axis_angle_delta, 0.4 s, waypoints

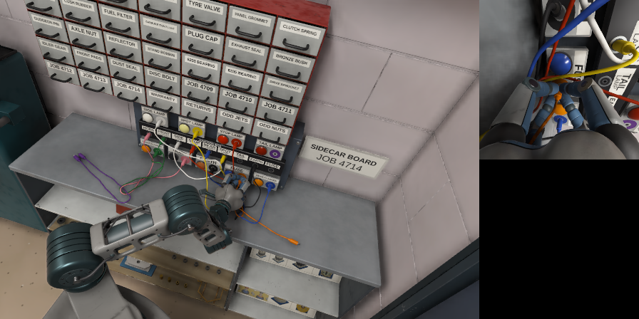R 699 -114 755, 98 -8 -16, 6 -71 71, 7, tips 0 -13 155, 13 0 156, 0 13 155, -15 0 157. Base. Camera -83 -232 1644, 70 12 -70, 30 -94 14

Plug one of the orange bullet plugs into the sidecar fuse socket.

position: 1.4 0.1 -0.1; rotation: -0.43 -0.89 0.16 0.2; gripper: 0.0; thumb: 0.0 2.6 -1.6; index: -1.6 0.0 -0.9; middle: 0.0 -2.6 -1.7; ring: 1.7 0.0 -0.9
base: 0.0 0.0 0.0
